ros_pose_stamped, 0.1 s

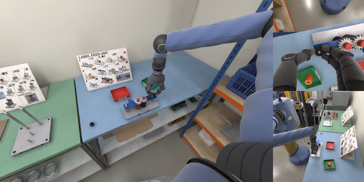R 627 -332 104, -1 0 -100, 13 99 0, 20, tips 0 -22 176, 15 20 178, -15 20 178. Base. Camera 134 -33 674, 68 -22 -70, -32 -95 0
pose: {position: {x: 0.6272, y: -0.3320, z: 0.1038}, orientation: {x: -0.065, y: -0.998, z: -0.001, w: 0.003}}
gripper: {position: 0.0195}
thumb: {thumb_x: 0.0000, thumb_y: -0.0220, thumb_z: 0.1758}
index: {index_x: 0.0152, index_y: 0.0197, index_z: 0.1776}
middle: {middle_x: -0.0152, middle_y: 0.0203, middle_z: 0.1777}
base: {forward: 0.0000, left: 0.0000, turn_left: 0.000}

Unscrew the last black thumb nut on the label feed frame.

pose: {position: {x: 0.6288, y: -0.3313, z: 0.1043}, orientation: {x: 0.153, y: -0.988, z: -0.001, w: 0.003}}
gripper: {position: 0.0045}
thumb: {thumb_x: 0.0000, thumb_y: -0.0165, thumb_z: 0.1745}
index: {index_x: 0.0152, index_y: 0.0157, index_z: 0.1765}
middle: {middle_x: -0.0152, middle_y: 0.0150, middle_z: 0.1766}
